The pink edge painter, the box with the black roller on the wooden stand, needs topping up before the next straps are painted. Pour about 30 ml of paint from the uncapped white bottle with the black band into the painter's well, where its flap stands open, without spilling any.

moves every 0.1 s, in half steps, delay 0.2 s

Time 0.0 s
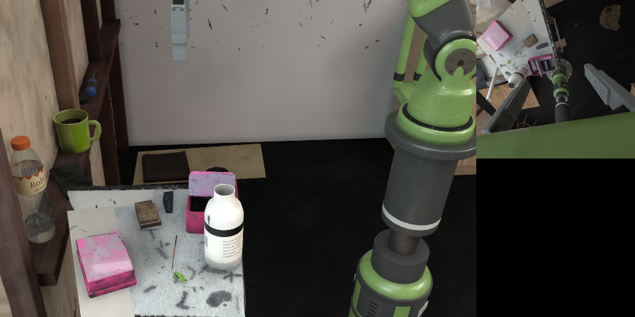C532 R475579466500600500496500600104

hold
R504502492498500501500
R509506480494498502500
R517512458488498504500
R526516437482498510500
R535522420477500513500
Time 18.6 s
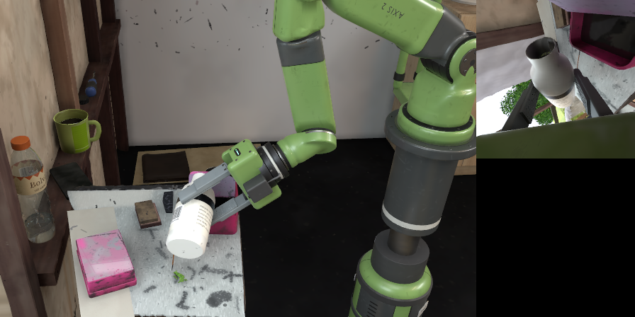C532 R480632418417551479546585524060

R509488498538502493500
R512488498536502491500
R513488497536504491500
R513486497537506488500
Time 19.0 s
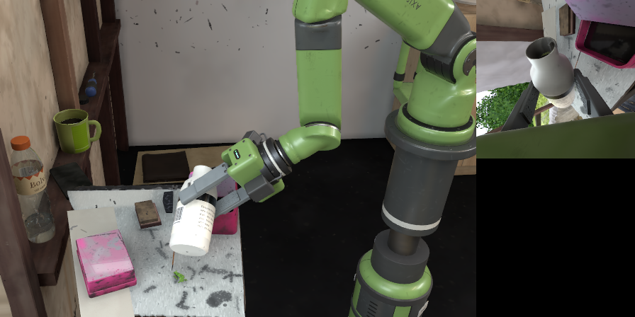C532 R481630418419559493551575542060

R515486496537506488500
R513486497535506489500
R513488497535506489500
R514488499535508489500
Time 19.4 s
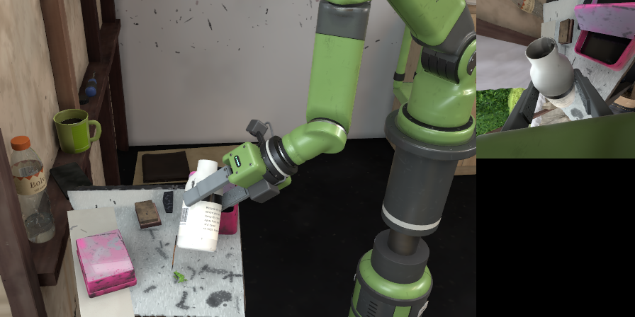C532 R484627418425565515559555558060

R516490497535508489500
R514490499538510490500
R514492499536510491500
R516494500536512491500
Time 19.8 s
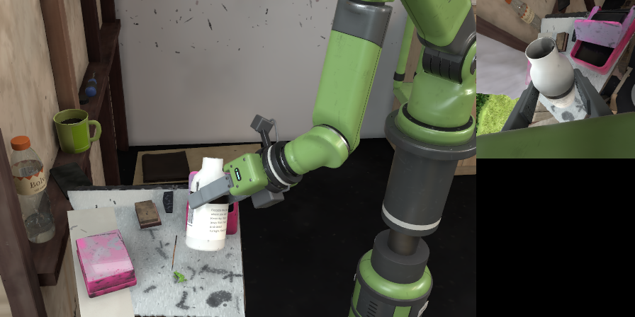C532 R487625417431564533566537565060

R514496501536512491500
R514500501536512491500
R514504501536510494500
R514510499535510495500
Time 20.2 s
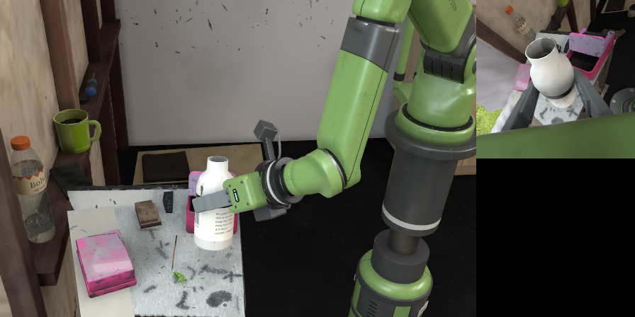C532 R490624417439558554573516566060

R513528497526508497500
R512546496516506497500
R507546497507502499500
R503536497
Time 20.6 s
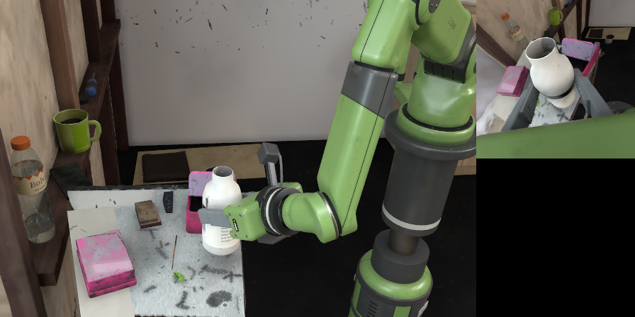C532 R493630417444548568577501564060

R499520498500500500500
hold
R500500500
hold
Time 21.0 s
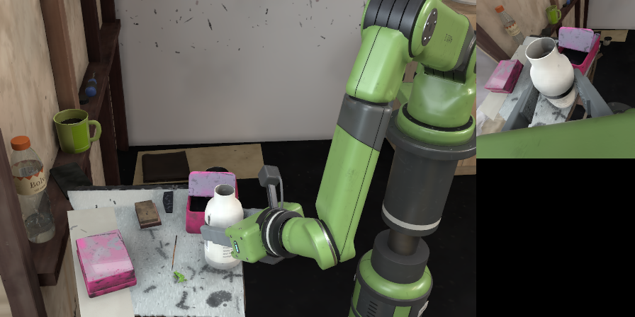C532 R493635416444547568577500563060

hold
R500500500500500500524
hold
hold
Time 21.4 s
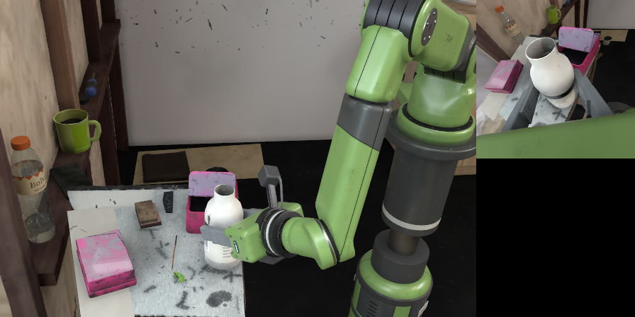C532 R493635416444547568577500563060

hold
hold
hold
R500500500500500500520
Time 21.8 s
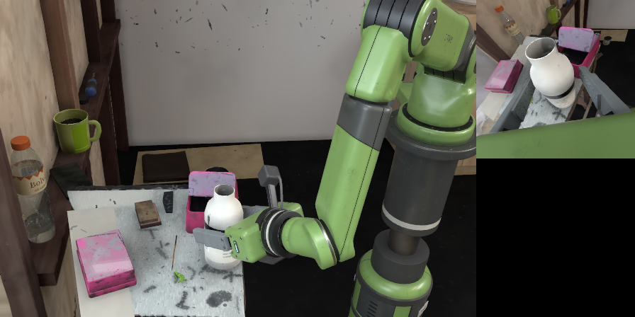C532 R493635416444547568577500563084

R506496495
R513490487
R520482474
R529474463
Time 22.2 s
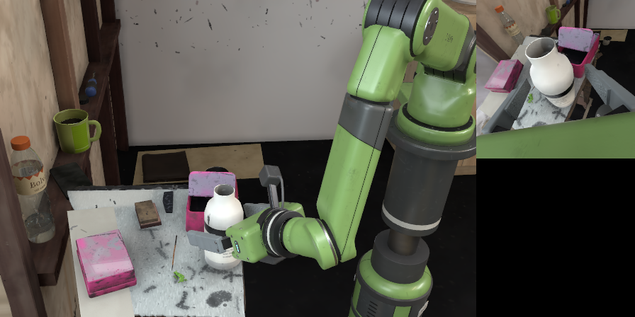C532 R494634415444547568577500563104

R537462454
R542454448
R541454452
R534460459
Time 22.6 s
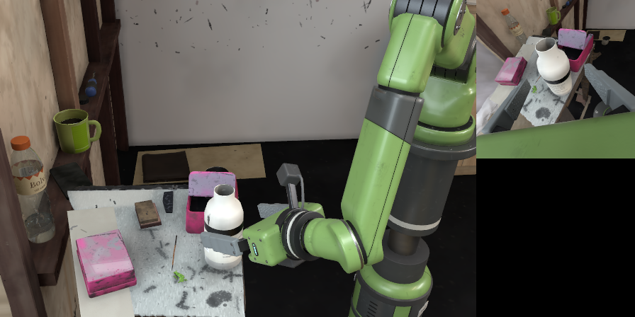C532 R501627406444547568577500563104

R524468470
R515478480
R508488491
hold
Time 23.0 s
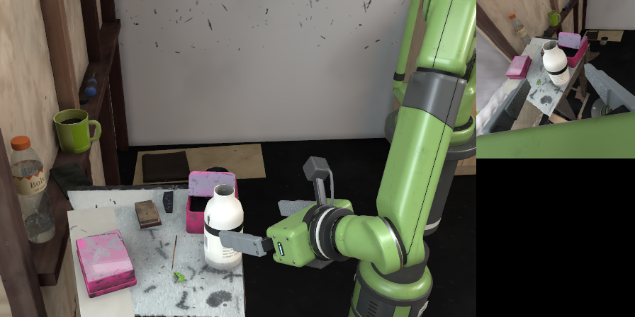C532 R507620399444547568577500563104

hold
hold
hold
hold
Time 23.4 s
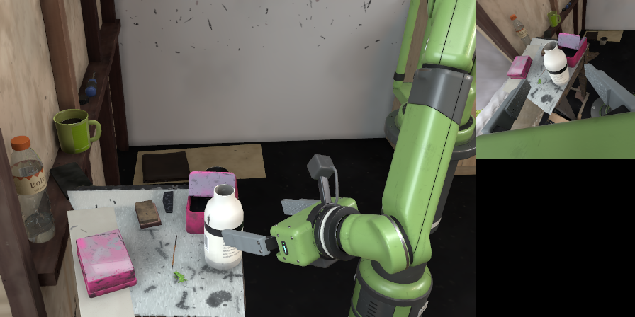C532 R507619399444547568577500563104

hold
hold
hold
hold
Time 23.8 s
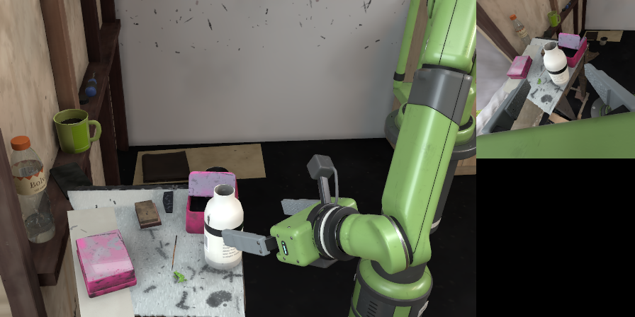C532 R507619399444547568577500563104

hold
hold
hold
hold
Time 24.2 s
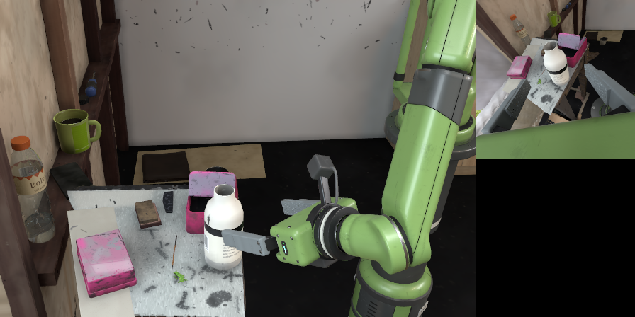C532 R507619399444547568577500563104

hold
hold
hold
hold
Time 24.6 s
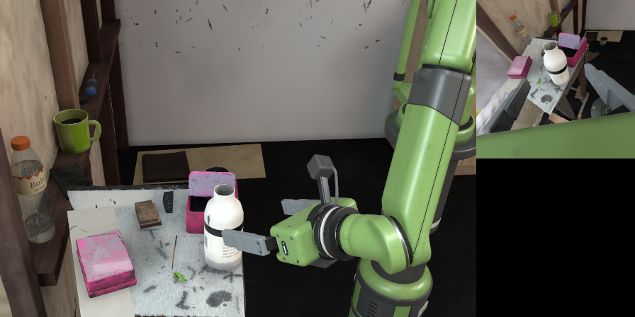C532 R507619399444547568577500563104

done
